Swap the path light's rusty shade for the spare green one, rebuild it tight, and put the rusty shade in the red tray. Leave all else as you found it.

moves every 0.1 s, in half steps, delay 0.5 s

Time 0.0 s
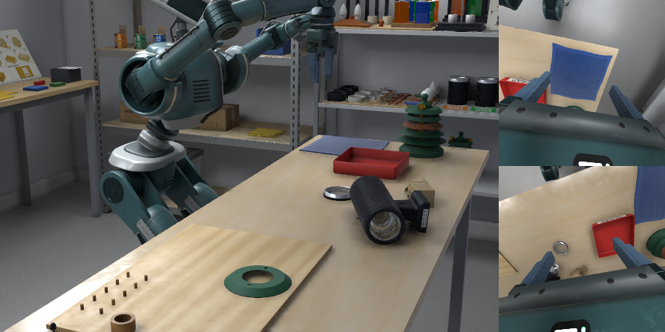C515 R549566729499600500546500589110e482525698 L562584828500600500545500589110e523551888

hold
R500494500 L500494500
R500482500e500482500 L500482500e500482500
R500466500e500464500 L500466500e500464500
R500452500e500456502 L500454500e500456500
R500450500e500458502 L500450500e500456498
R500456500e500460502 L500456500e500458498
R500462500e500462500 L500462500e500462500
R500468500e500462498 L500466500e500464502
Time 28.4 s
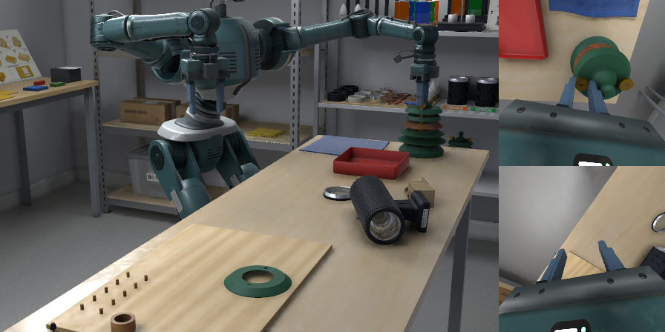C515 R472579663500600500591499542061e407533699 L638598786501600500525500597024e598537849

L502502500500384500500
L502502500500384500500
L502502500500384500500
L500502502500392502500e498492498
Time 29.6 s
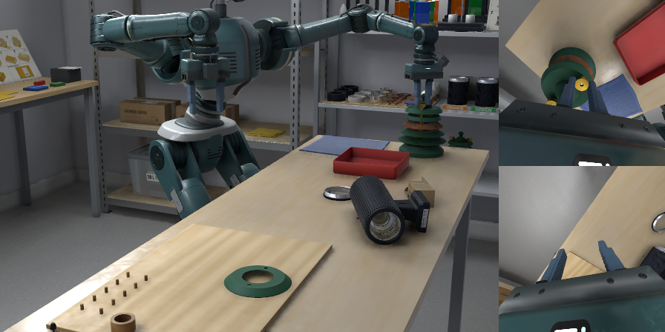C515 R472579663500600500591500542061e407533699 L638598786501600500404501474024e597533848

L500500500500618498500e500504504
L500500500500618500500
L500498498500618500500
L500500500500616498500e502506502
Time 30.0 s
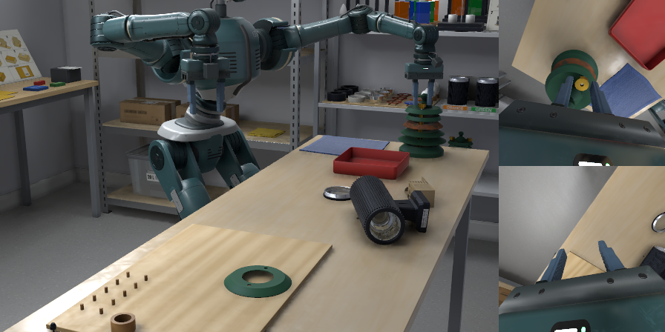C515 R472578663500600500591500542061e407532699 L638598786500600500402500521030e597534848

L500500500500618498500
L500500500500618498500
L500502500500616500500e500504500
L500502500500618500500
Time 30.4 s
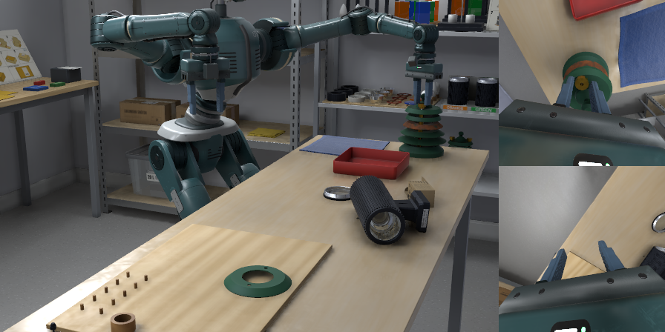C515 R472579663500600500591499542061e407533699 L638597786500600500456500590030e597536848

L500500500500616498500
L500500502500618498500e500502502
L500500500500618498500
L500500498500618498500
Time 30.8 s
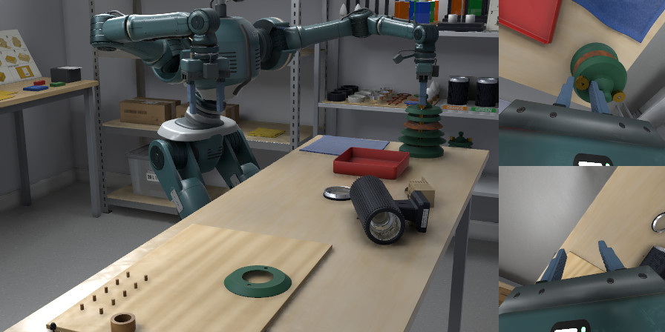C515 R472579663500600500591500542061e407533699 L638598786500600499553501585030e598538849

L500500500500616500500e500504500
L500500502500618500500
L500500500500616498500
L500502500500618498500e500502500
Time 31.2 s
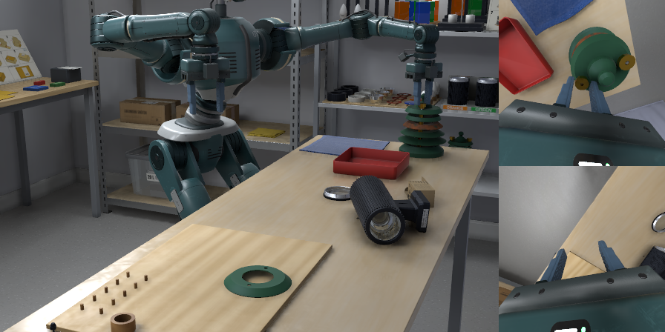C515 R472579663500600500591500542061e407533699 L638597786500600500599500511030e598539849

L500500500500618498500
L500500500500618498500
L500502500500618498500e500504504
L500504500500618500500
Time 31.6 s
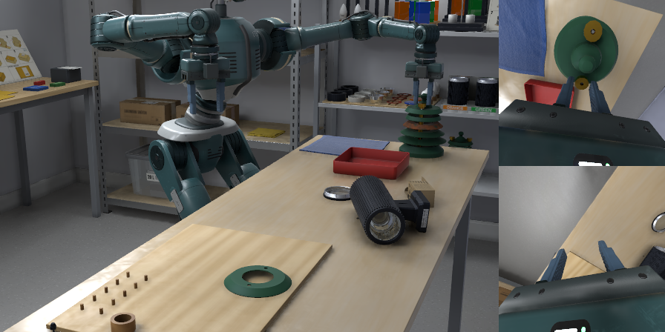C515 R472579663500600500591499542061e407533699 L638597786499600500578501438030e598541849

L500504500500618500500
L500504500500610498500e500504504
L502504500500566498500
L504504500500524500500
